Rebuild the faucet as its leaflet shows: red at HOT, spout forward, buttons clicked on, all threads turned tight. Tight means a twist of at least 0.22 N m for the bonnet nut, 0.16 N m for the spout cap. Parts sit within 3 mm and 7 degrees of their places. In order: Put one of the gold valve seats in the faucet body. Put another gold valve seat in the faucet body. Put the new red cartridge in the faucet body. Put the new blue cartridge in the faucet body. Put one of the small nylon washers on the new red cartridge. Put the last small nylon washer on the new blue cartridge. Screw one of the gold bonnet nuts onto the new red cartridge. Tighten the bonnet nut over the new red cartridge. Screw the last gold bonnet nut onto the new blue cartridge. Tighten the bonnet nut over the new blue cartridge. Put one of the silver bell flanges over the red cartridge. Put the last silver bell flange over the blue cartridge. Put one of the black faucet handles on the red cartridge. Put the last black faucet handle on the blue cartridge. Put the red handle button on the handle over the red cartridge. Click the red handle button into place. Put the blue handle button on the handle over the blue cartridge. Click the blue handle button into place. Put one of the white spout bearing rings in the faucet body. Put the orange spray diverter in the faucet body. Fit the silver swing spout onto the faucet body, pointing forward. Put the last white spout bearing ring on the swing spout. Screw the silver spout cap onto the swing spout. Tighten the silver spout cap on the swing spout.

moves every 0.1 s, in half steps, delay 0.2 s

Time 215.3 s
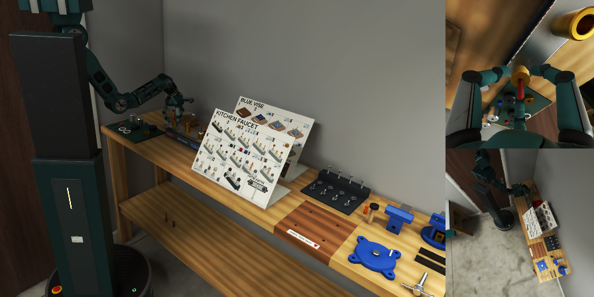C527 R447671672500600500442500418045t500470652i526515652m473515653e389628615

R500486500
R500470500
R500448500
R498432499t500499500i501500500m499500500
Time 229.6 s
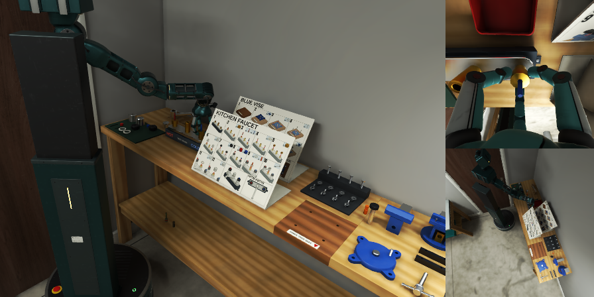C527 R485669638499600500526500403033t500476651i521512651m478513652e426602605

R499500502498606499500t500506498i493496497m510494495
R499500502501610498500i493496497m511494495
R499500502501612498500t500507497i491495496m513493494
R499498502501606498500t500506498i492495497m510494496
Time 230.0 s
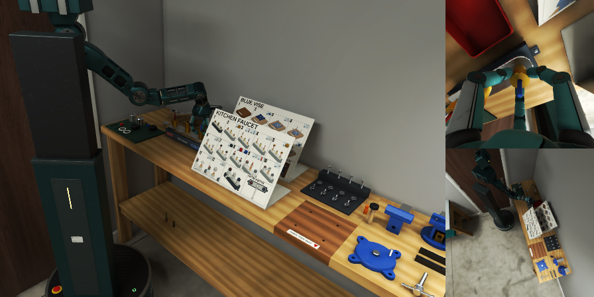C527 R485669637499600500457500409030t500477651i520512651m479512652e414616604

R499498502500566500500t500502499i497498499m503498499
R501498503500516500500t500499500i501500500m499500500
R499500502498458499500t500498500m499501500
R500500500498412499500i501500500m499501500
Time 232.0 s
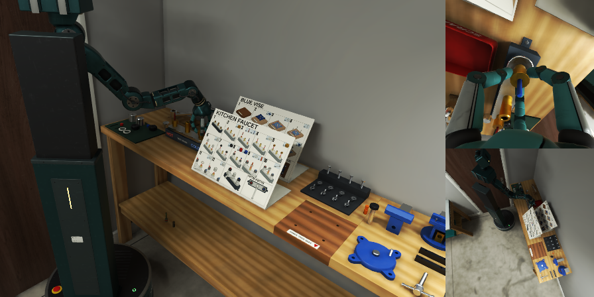C527 R485669637500600500419500441032t500477651i521512652m479512652e409620606

R500500500500394500500
R500500500500386500500
R502500501502388501500
R503500499502390501500t500498501i501501500
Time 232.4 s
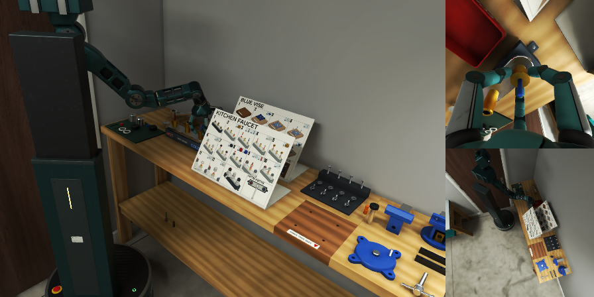C527 R484669637500600499473499404035t500475651i522513652m477513652e416614604

R500498500502420501500t500499501i499500500m501499500
R500498500500464500500t500504499i493496498m508496497
R500500500500518500500t500510496i487493495m514492494
R500500500500566500500t500512495i485491493m517490492
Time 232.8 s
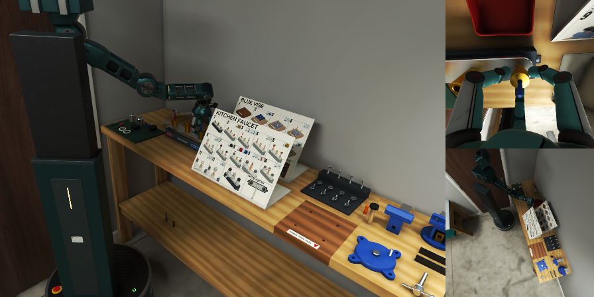C527 R485670638500600500529500404035t500474652i521512652m477513652e426602605

R498500499500598500500t500505498i492495496m511493495
R497498501498610499500
R499498502498612499500t500505498i491495496m511494495
R499500502501614498500t500507497i490494495m512493494
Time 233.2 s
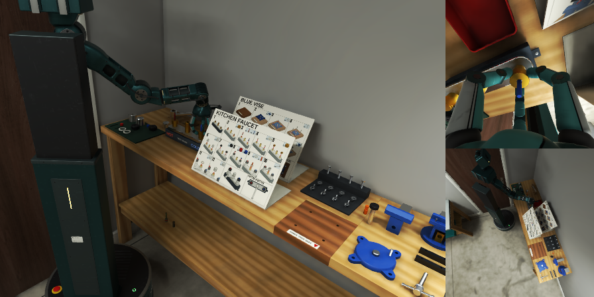C527 R485670637499600499469499405031t500476651i520511651m479512652e416614604

R501498503501592498500t500509497i488493494m514492494
R501498503501550498500i487493493m515492493
hold
R501498503
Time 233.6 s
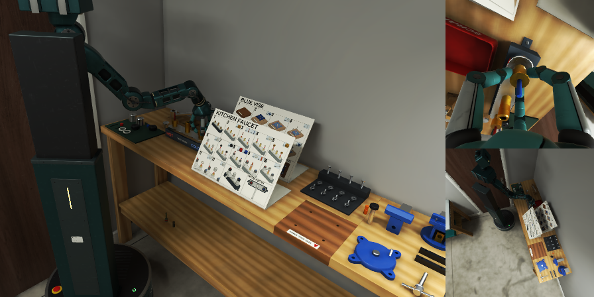C527 R485670637500600501419500441030t500477651i520511651m479512651e409620606

hold
Rt500505498i492496497m508495497
Rt500501500i499500500m501500500
R501498503500476500500t500499500i501500500m499500500
R499500502499432502500t500498500i501501500m499501500
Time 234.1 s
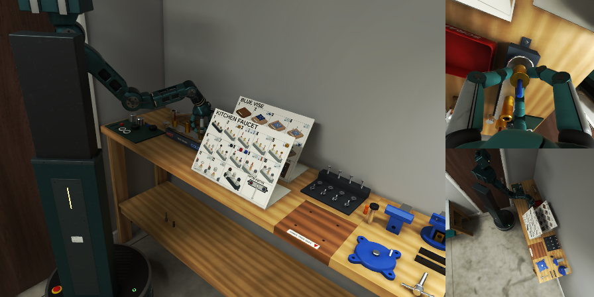C527 R485670637500600501418500442031t500477651i521512651m479512652e408620606

R500502500497400501500
R501500498500388500500
R501500498502388501500
R502498501502390501500i499499499
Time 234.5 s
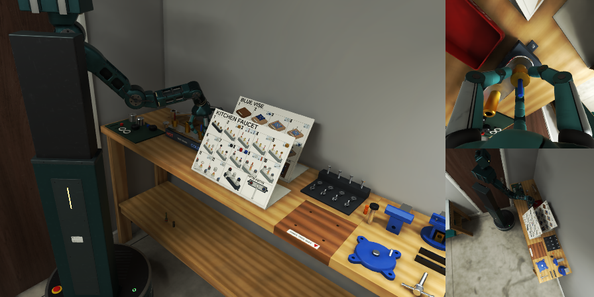C527 R484670638500600499467499405035t500475651i523513652m478513652e415615604

R501498503502408501500t500499501i499500500m501499500
R500498500501450498500t500504499i494496498m507496497
R500500500500500500500t500509497i488493495m514492494
R501502498500554500500t500511495i486492493m517490492
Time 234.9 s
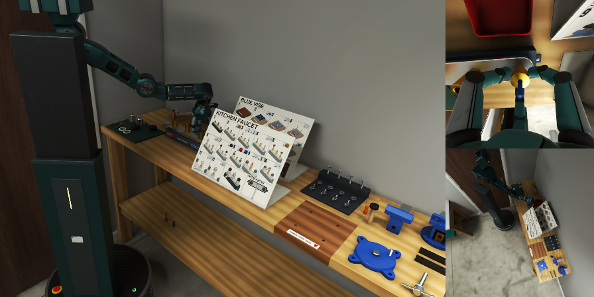C527 R485669638500600500528500404034t500475652i521512651m477513652e426602605

R500500500500590500500t500505498i491495497m511494496
R498500499500606500500
R498500499500612500500t500506498i490494496m513493495
R497500501498614499500t500508497i488493494m514492493
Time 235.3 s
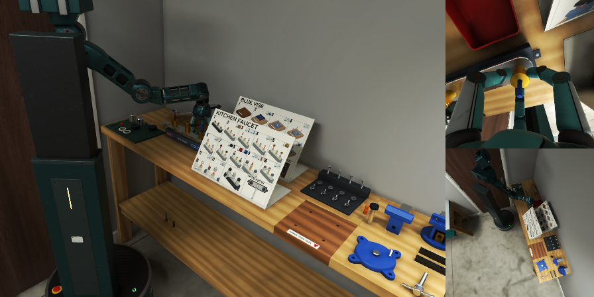C527 R485670637499600500475500403031t500477651i520512651m478512652e417613604

R499500502499602497500t500506498i491495496m510494496
R501500503501562498500t500502499i498499499m503499499
R501498503501510498500t500499500i501500500m499501500
R499500502500452500500i501501500m498501500
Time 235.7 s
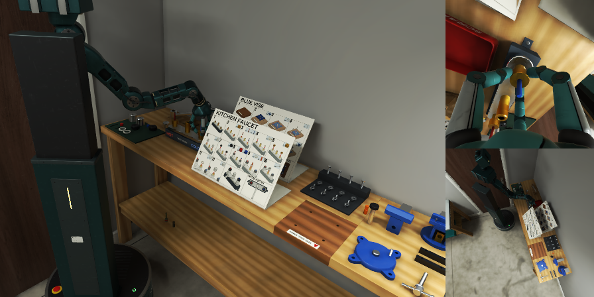C527 R485670637500600500420500440031t500476651i521512651m479512652e409620606

R500500500499410502500t500499500
R500500500499390502500
R502500501500386500500
R502500501502388501500
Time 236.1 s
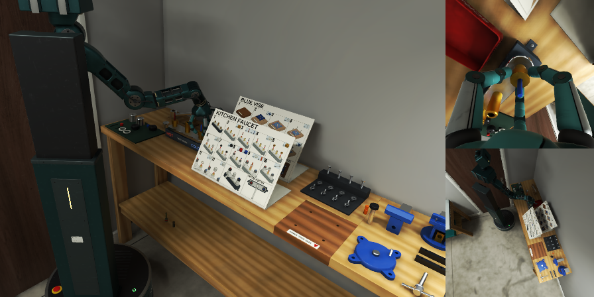C527 R485670637499600499461499408035t500475651i522513651m477513652e414615604

R500498500502398501500t500500501i502501501m501499501
R500498500503436499500t500501500i498499499m503498499
R500500500501484498500t500506498i491495497m509495496
R501500498500540500500t500511496i485491494m515491493
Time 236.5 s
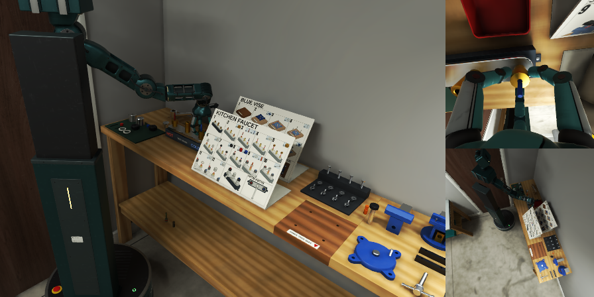C527 R485670638500600500528500404035t500475652i523513652m477513652e426602605

R500500500500582500500t500506498i491495497m510494496
R498498499500604500500m510494496
R497498501500610500500i492495496m511494495
R499500502500614500500t500508497i490494495m512493494
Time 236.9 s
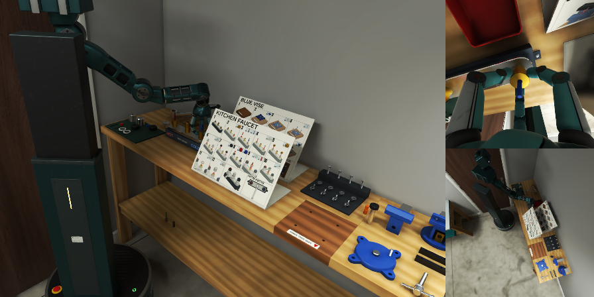C527 R485670637500600500481500402031t500476651i520512651m478513652e418613604

R499500502500610500500t500507497m511493495
R499498502499576497500t500503499i496498499m505497499
R499498502499528497500t500499500i500500501m499500500
R499500502500468500500t500498500i501501500
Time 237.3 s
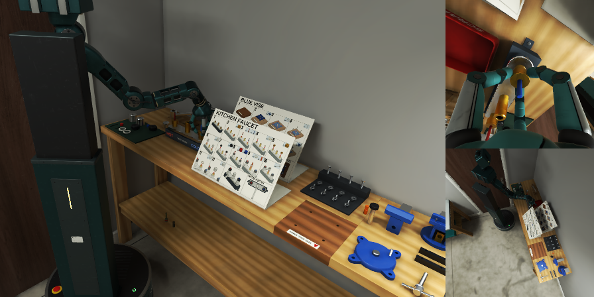C527 R485670637500600501421500439031t500477651i520512651m478513652e409620605

R499500502499418502500t500498500m499501500
R500500500499392502500i500500499
R503500499500388500500
R502500501501388498500
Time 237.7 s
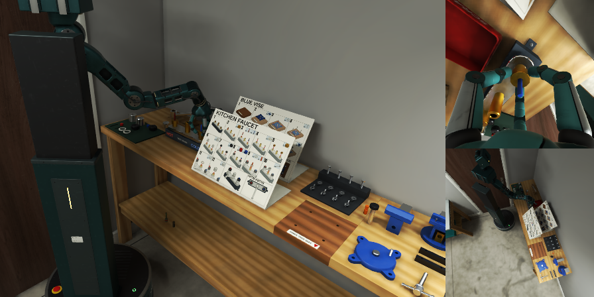C527 R484670637499600499456499410035t500474652i522513652m477513652e414616604

R500500500500392500500t500499501i501500501
R500498500502424501500i500500501m501499499
Rt500504499i495497498m507496498
R500500500500524500500t500510497i488493495m513493495
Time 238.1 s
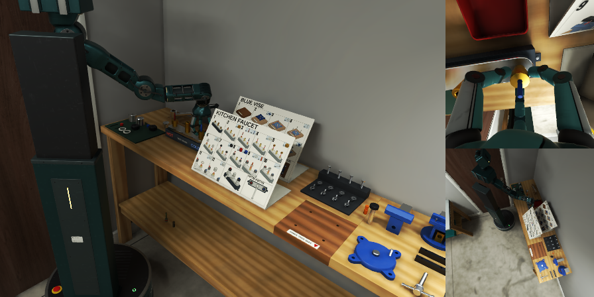C527 R485670638500600500526500403037t500473652i523513652m477513652e426603605

R500500500498570499500t500513495i485491493m516491493
R500500500500598500500t500508496i489494495m513492494
R499500502501610498500t500506497i491495496m511494495
R499500502501614498500
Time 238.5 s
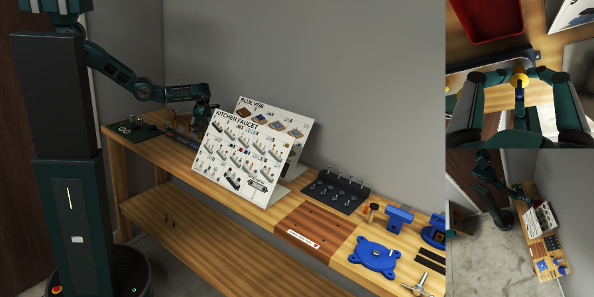C527 R485670637499600500487500401030t500477651i520511651m479512652e419611604

R499498502500614500500t500508497i490494495m513493494
R499498502500588500500t500504499i495497498m506496498
R501498503499542497500t500501500i499500500m500500501
R499498502498486499500t500499500i501500500m499501500
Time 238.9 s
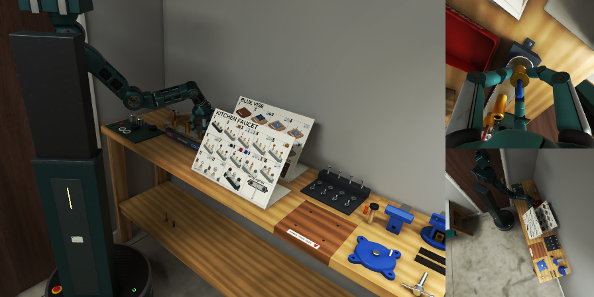C527 R485670637499600501422500437030t500477651i520511651m479512652e409620605

R499500502500432500500t500498500i501500500
R500502500499398502500
R502500501500386500500
R502500501500388500500i499499499
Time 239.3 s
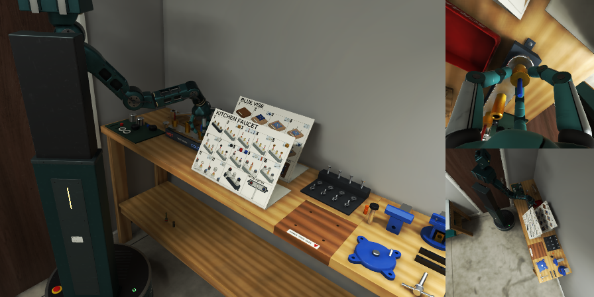C527 R484670637500600500450499413035t500474652i522513652m478513652e413617604

R501500498502390501500t500501500
R500498500502412501500t500498501i501500501m499500501
R500498500502454501500t500503499i495497499m505497498
R500500500500506500500t500508497i489494496m512493495
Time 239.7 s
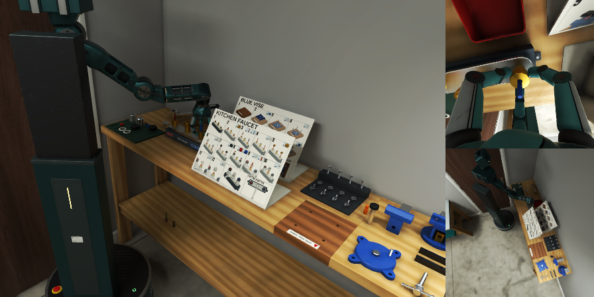C527 R485670638500600500523500403035t500475652i522513651m477513652e425603605

R500500500498558499500t500512495i485491492m516490492
R500500500498592499500t500507497i490494495m512493495
R497498501501608498500t500505499i492496497m510494496
R497498501501612498500t500506498i491495496m511494495
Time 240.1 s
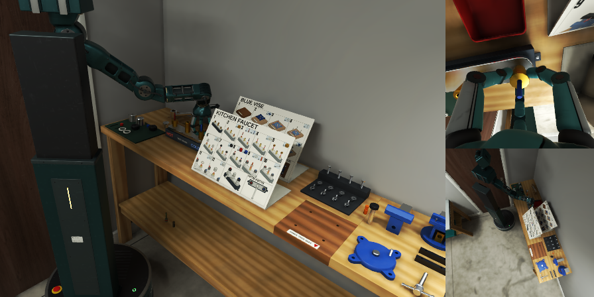C527 R485670637499600499493499400030t500477651i519511651m479512651e420610604

R499498502500614500500t500508497i489494495m513493494
R499498502500600500500t500505498i492496497m508495497
R499498502501556498500t500501499i498499499m502499499
R499498502499504497500t500499500i501500500m499500500
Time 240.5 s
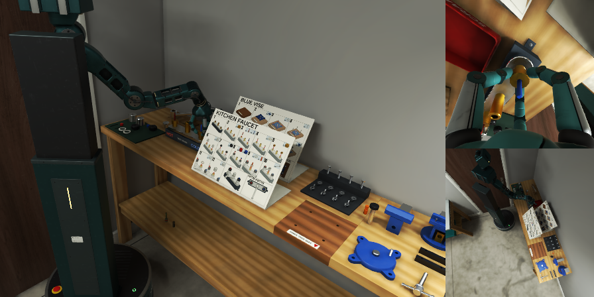C527 R485670637499600500424499435030t500477651i520511651m479512651e409619605

R499500502498446499500t500498500i501501500m499501500
R500500500499406502500
R500500500499390502500
R502500501500388500500
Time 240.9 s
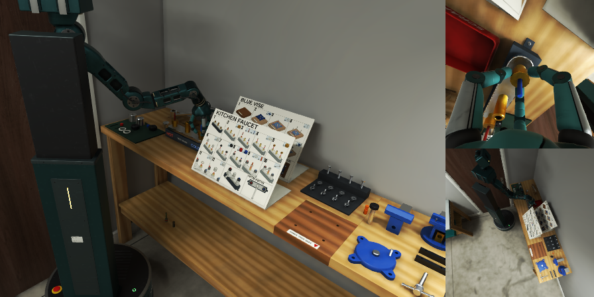C527 R484670637500600500445499416035t500475651i522513652m478513652e412617604

R502500501502388501500
R500498500502400501500t500500502i501501501m499501501
R500498500503442499500t500501500i497498499m503498499
R500500500500490500500t500506498i491495496m509495496
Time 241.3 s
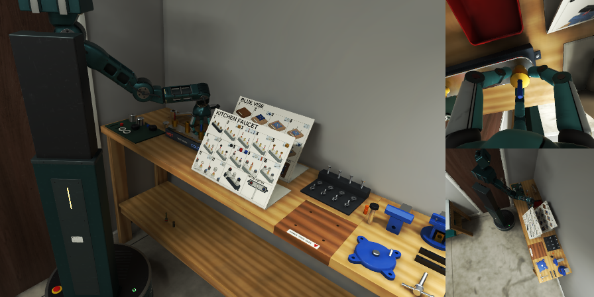C527 R485670638500600500521500402035t500475652i522513652m477513652e425604605

R501500498500544500500t500512495i484491492m517490492
R500500500500584500500t500507497i489493495m512493495
R497498501500604500500i491495497m511494496
R497498501500612500500m511493496
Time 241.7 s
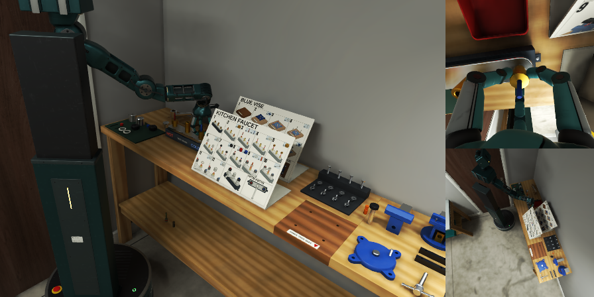C527 R485670637499600500498500400030t500477651i519511651m479512651e421609604

R499500502500614500500t500508497i489494495m513493495
R499498502499608497500t500509497i487492494m514492494
R500498504499572497500t500510496m515491493
R500498504499530497500
